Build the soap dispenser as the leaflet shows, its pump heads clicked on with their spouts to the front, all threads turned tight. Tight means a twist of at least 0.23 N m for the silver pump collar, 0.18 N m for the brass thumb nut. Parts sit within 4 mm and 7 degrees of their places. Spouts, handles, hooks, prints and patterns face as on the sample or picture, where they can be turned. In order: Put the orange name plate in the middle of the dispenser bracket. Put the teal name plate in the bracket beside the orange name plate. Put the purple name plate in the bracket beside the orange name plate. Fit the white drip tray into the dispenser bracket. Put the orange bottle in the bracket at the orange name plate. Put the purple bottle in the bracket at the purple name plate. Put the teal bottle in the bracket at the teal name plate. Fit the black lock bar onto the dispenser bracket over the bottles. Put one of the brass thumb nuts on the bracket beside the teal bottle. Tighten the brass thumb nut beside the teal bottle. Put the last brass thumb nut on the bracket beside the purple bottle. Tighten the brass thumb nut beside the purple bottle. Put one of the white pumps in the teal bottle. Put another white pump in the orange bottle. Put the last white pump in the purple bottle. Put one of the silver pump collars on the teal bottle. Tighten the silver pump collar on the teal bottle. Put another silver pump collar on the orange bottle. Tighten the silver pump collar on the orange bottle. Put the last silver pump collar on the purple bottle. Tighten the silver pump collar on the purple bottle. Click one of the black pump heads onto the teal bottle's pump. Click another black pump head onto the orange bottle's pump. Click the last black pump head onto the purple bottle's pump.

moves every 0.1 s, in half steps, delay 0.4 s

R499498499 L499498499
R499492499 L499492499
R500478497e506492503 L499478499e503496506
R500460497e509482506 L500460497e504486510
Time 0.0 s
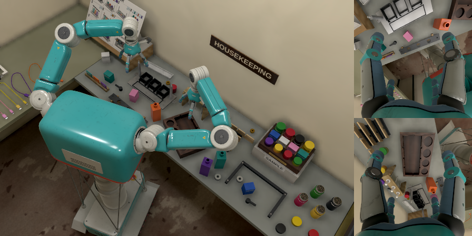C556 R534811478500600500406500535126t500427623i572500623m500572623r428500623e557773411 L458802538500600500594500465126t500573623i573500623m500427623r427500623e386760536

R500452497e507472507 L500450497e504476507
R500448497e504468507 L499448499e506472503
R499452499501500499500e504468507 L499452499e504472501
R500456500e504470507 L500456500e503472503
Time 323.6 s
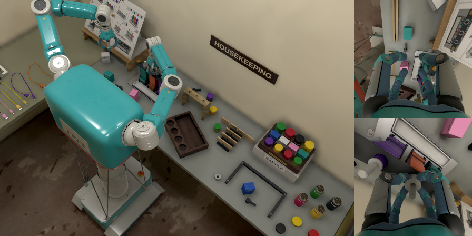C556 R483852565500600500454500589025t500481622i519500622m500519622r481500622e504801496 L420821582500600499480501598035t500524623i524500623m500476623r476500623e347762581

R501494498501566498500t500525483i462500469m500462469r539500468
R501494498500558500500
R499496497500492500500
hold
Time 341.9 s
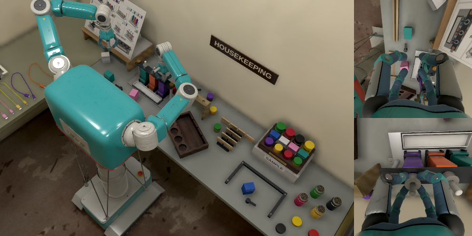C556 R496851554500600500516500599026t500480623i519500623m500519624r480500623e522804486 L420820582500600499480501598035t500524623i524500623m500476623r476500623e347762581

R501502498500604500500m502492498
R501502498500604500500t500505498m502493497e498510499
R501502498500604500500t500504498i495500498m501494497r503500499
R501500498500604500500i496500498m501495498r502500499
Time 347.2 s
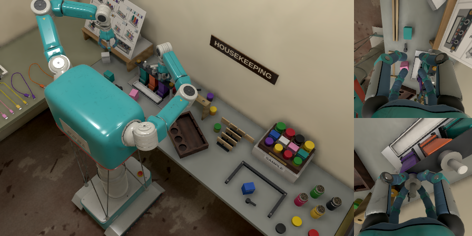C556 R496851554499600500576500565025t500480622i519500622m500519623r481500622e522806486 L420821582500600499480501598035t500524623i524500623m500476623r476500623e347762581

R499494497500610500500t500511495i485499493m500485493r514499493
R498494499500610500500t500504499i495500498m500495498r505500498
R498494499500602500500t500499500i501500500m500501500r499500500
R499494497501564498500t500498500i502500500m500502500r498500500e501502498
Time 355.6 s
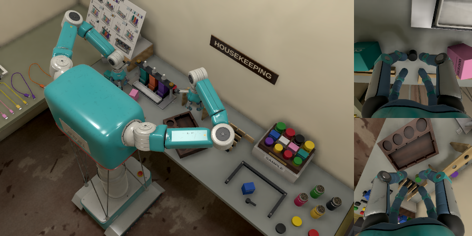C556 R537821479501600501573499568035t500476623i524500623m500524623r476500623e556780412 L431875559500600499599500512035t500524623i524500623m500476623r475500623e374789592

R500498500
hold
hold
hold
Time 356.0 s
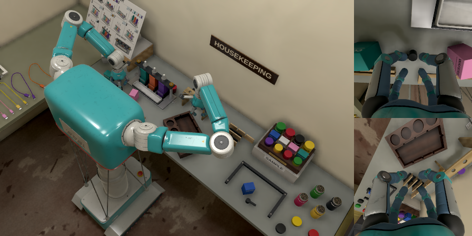C556 R539820476500600500573499568035t500476623i524500623m500524623r476500623e555779406 L431875559500600499599500512035t500524623i524500623m500476623r475500623e374788592

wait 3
L499516497503500499500
L499534497
R500500500 L498540499
L498534499
L498520499
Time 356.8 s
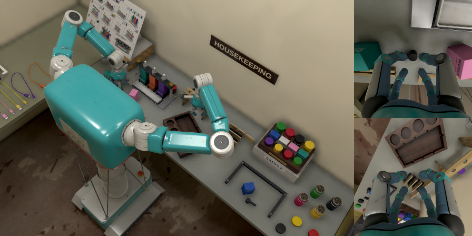C556 R539820476501600500573499568035t500476623i524500623m500524623r476500623e555779406 L431876559500600500599500512035t500524623i524500623m500476623r475500623e375790592

hold
hold
Lt500496500i496500500m500505500r504500500
Lt500495500i495500500
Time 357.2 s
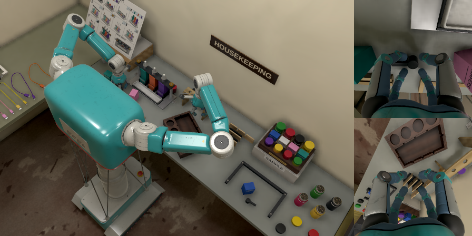C556 R540820476501600500573499568035t500476623i524500623m500524623r476500623e555779406 L431883559500600500599500512035t500524623i524500623m500476623r475500623e376795592

Lt500495500i495500500m500505500r504500500
Lt500495500i495500500m500506500r504500500
Lt500495500i495500500m500505500r504500500
Lt500495500i495500500m500506500r504500500
Lt500495500i494500500m500506500r505500500
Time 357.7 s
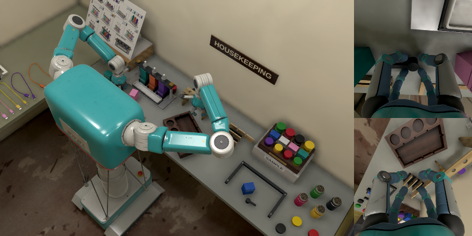C556 R540820476501600500573499568035t500476623i524500623m500524623r476500623e555779406 L431884559500600500599500512027t500520623i520500623m500480623r478500623e376795592

Lt500500499i499500499m500501499r505500500
Lt500500499r505500500
Lt500491496i488500495m500513494r509500496
Lt500479489i472500483m500529482r524500484
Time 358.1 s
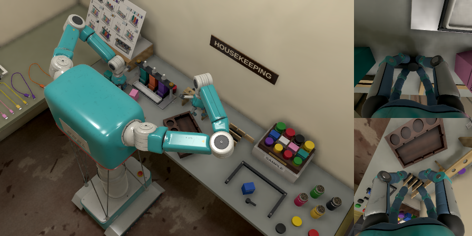C556 R540820476501600500573499568035t500476623i524500623m500524623r476500623e555779406 L431883559500600501599500512018t500516624i516500624m500484625r483500623e376795592

Lt500475485i466500476m500535476r530500477
hold
Lm500533476
Lr529500479
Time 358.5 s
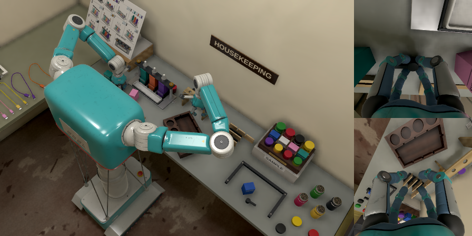C556 R540820476501600500573499568035t500476623i524500623m500524623r476500623e555779406 L431884559500600501599500512016t500514623i515500623m500485623r485500623e376795592

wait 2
L500484500
L500464500
L503442499e496460500
Re500502500 L508422501500496500500e496446498
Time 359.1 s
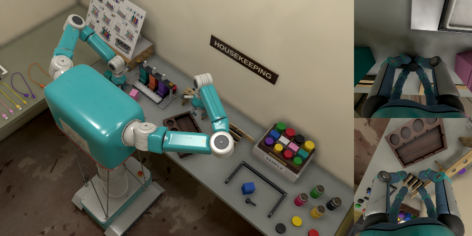C556 R540820476501600500573499568035t500476623i524500623m500524623r476500623e555779406 L431884559500600500599500512015t500514623i514500623m500485623r486500622e376795592

L524404510500478500500e497444497
Re499496497 L539396517500456500500e507444494
L556396527500432500500e523448492
L569402532500412500500e536456492
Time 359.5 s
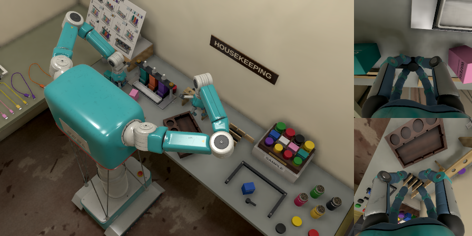C556 R540820476500600500573500568035t500476623i524500623m500524623r476500623e555779406 L433869560501600501599499516015t500514623i514500623m500485623r486500622e375787592

L577410533499404502500e548464490
L584410537500404500500t500476483i466500474m501534474r531500476e557462485
L584412538500404500500t500473480i463500469m501537469r534500472e558462482
L578420536500406500500t500477485i468500476m501533476r529500478
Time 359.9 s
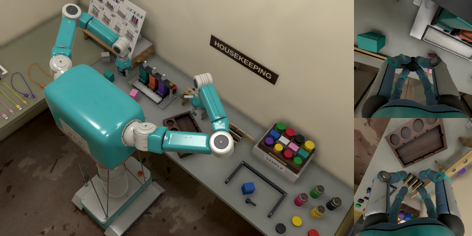C556 R540820476501600500573499568035t500476623i524500623m500524623r476500623e555779406 L444850566500600501581499559015t500514623i514500623m500485623r486500622e379775590

L562460527500424500500m501533476
L548502521503446499500m501533476
L525528513503470499500m501533476
L507532505500490500500
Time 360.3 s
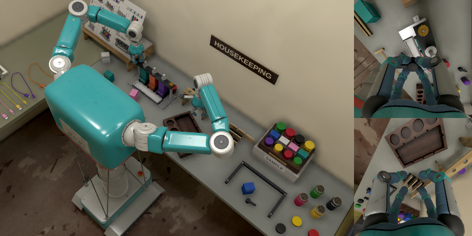C556 R540820476501600500573499568035t500476623i524500623m500524623r476500623e555779406 L464830575499600500514500599015t500514623i514500623m500485623r486500622e392767587

L499520502
Lm501533476
L499498497m501533476
Lm501533476
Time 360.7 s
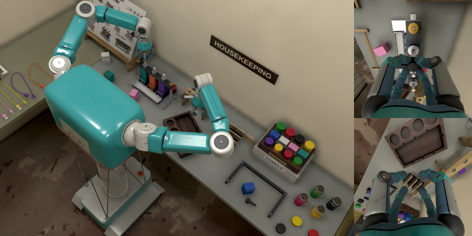C556 R540820476501600500573499568035t500476623i524500623m500524623r476500623e555779406 L469836577499600500494500600015t500514623i514500623m500485623r486500622e398770585

Lm501533476
Lm501533476
L498500499m502533476
L498504499m502533476
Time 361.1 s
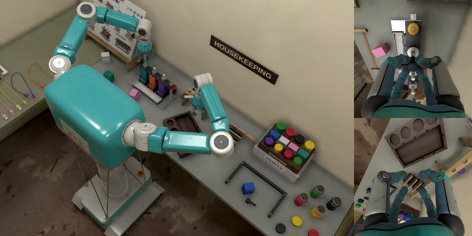C556 R540820476501600500573499568035t500476623i524500623m500524623r476500623e555779406 L469837577499600500494499600015t500514623i514500623m500485623r486500622e398770586

L498508499m502533476
L500508500m502533476
L498508499m502533476
L498510499501500498500m502533476
L498510499m502533476
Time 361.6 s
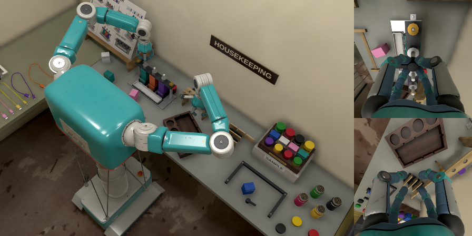C556 R540820476501600500573499568035t500476623i524500623m500524623r476500623e555779406 L469838577499600500494499600015t500514623i514500623m500485623r486500622e398771586

L499508497m502533477
L499510497m502533477
L498512499t501474482i463500470m502537470r534500472
L498514499t501471479i461500465m502540465r536500467
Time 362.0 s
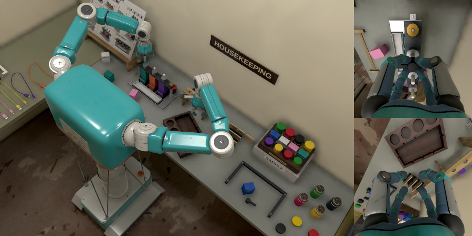C556 R540820476501600500573499568035t500476623i524500623m500524623r476500623e555779406 L469840578500600501494499600015t500514623i514500623m500485623r486500622e398772586

L498518499t501470477i460500462m502541462r537500465
L498520499m502541462
L498522499t501470477i460500463m502541463r537500466
L498522499t501470477m502541463
